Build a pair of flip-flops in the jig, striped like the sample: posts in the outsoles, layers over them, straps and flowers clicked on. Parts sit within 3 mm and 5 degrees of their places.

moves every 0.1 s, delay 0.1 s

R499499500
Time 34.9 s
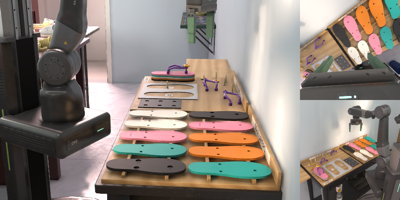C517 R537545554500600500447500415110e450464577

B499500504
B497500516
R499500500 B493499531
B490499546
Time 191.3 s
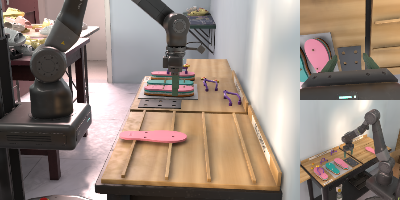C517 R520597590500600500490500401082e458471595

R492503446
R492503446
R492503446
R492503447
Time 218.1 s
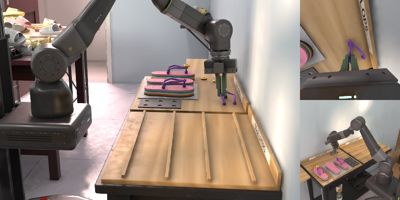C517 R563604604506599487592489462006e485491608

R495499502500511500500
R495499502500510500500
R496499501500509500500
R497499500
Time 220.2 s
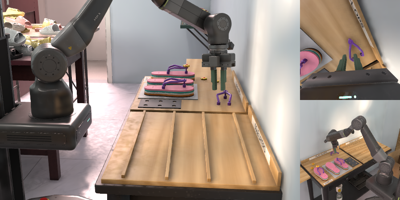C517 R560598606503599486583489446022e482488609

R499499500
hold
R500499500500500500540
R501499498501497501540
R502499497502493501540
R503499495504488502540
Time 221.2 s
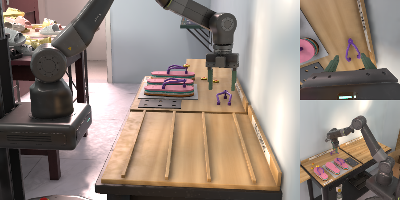C517 R563598603501600495596498471071e484490605

R503499495504487501500
R502499497503490501500
R501500497502494501500
R500500499501497500500
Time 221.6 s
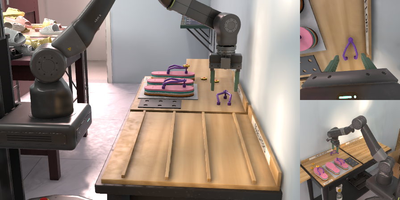C517 R565598602500600500599500486071e486491603

hold
hold
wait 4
R499506500
R499513500
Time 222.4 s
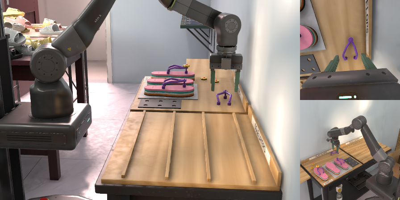C517 R565598602500600500599500487071e486491603

R499515500
R499512500
hold
R499501499
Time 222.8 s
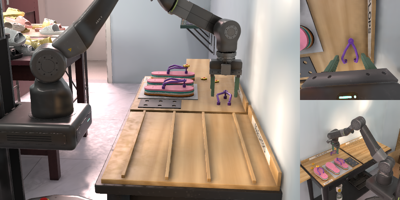C517 R565604602500600500599500487071e488493604

R499499499
R499499499500500500460
R499499500500500500460
R499499500500500500460
hold
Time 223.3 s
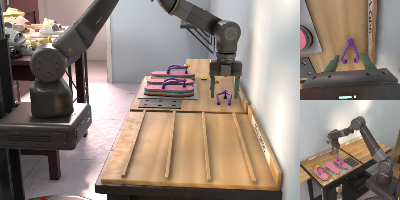C517 R565604602500600500599500487066e488493604

R499499500500500500460
R499499500500500500490
R500499499500500500490
R500499499500500500490
hold
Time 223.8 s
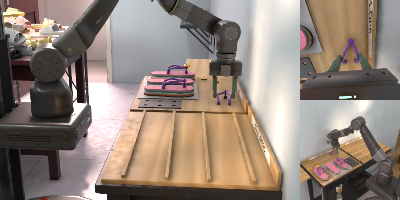C517 R565604601500600500599500487054e488493604

hold
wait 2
R498487501500501500500
R495474504500503500500
R486465515500512500500
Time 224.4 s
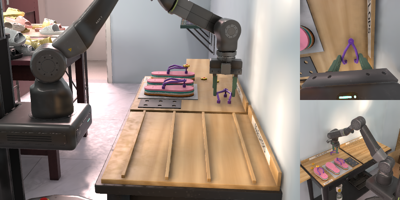C517 R564599602500600500599500485054e486491604

R476465527500523500500
R469471535500530500500
R465478539500533500500
R463485541500536500500
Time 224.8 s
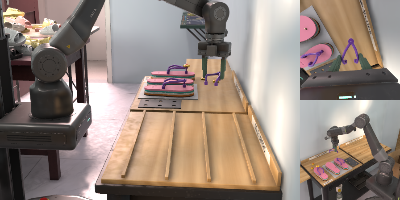C517 R552587616500600500585500447054e473481608

R462489542500537500500
R462494543501537501500
R462498543501537501500
R462502543500538500500
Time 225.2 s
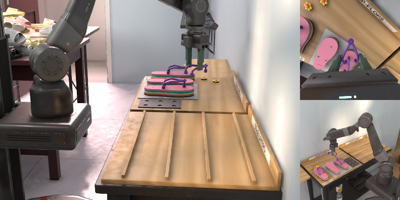C517 R536584635500600500545500411054e461475614

R462505542500537500500
R466511537501533500500
R472516530501527500500
R482517519501518500500
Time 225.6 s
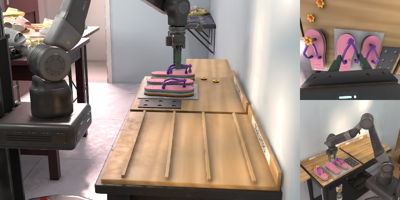C517 R522589651500600500499500400054e455474621

R491514509500509500500
R497508502
hold
R500500499501500500500
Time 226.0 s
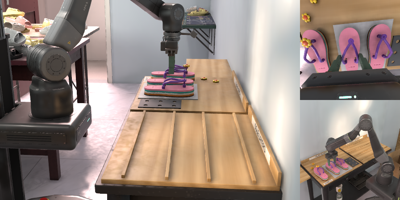C517 R520593653500600499491499400054e455475623

hold
hold
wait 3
R499502499
R499505498
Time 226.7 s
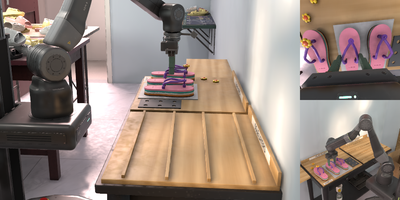C517 R520593653500600500491500400054e456476623

R499507498
R499506499
hold
hold
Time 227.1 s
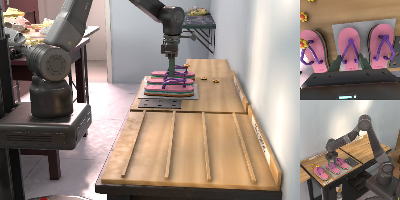C517 R520596653500600500491500400054e457476624

hold
R500502499
R500505499
R499508499
R499511499
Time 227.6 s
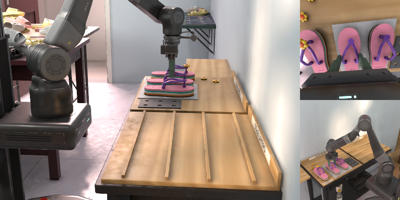C517 R520596653500600500491500400054e457476624

R499513499
R499514499
R499515499
hold
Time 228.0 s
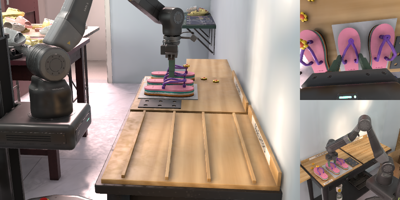C517 R520597653501600500491500400054e457477624

hold
R499509499
R499503499
R499500499
R499497499
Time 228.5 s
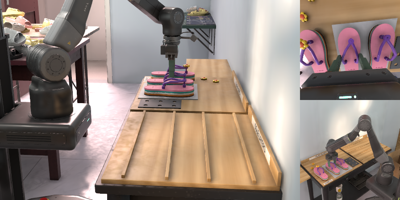C517 R520597653500600500491501400054e457477624

hold
hold
hold
hold
hold
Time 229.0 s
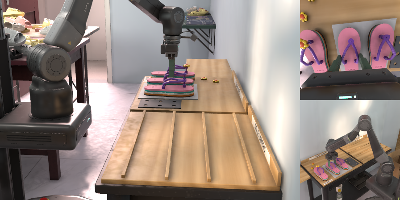C517 R520596653500600500491500400054e457476624

hold
R500500499
R500502499
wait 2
R500500499500500500516
hold
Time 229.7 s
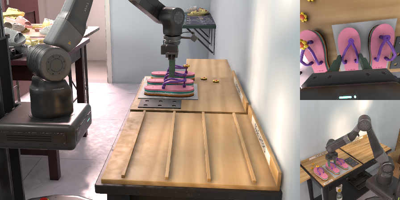C517 R520597653500600500491500400054e457477624

R499500499
hold
hold
hold
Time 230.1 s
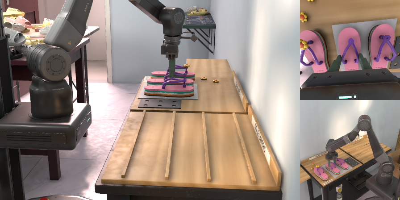C517 R520597653500600500491500400054e457477624

hold
hold
hold
hold
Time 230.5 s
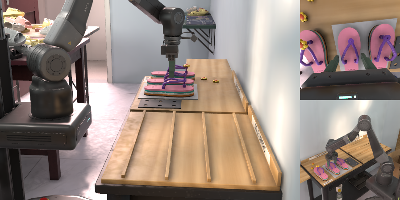C517 R520597653500600500491500400070e457477624

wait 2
R500489500500500500466
R503479502
R514478512500504500500
R527483523500508500500
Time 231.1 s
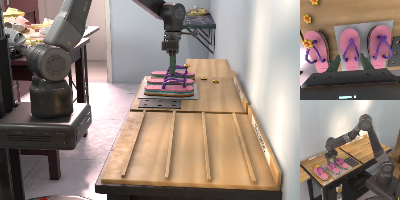C517 R523590655500600500488500401040e456476623

R535490531500509500500
R537494533500510500500
R537499533500510500500
R537502532500510500500
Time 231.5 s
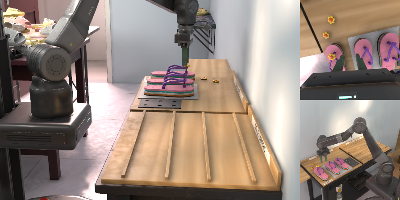C517 R539588669499600500474499403036e466485632

R537506532500510499500
R535510531500510499500
R529516525501508499500
R522520518501506500500
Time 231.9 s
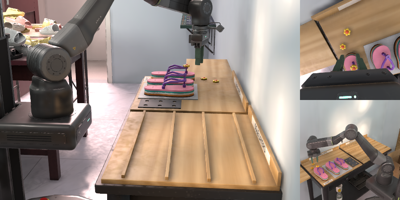C517 R553592682500600499461499408036e477500642

R512518510
R504514504500501499500
R500506500
hold
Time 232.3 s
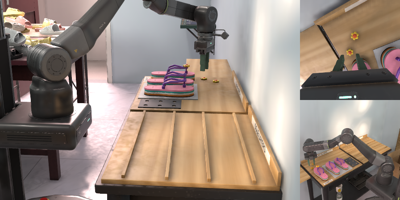C517 R557599685500600499458499409036e481506645

R500499499
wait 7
R499498499
hold
hold
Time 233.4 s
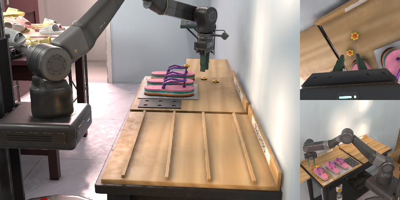C517 R557599685500600499458500409036e481506645

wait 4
R499506500
R499513500501501500500
R499519499
R499519498
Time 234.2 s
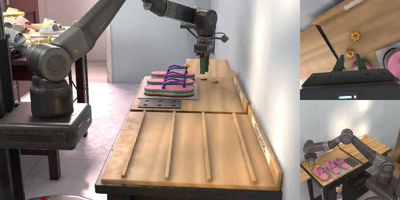C517 R557603685500600500458500409036e482507645

R499516499
R499510500
hold
R499500499
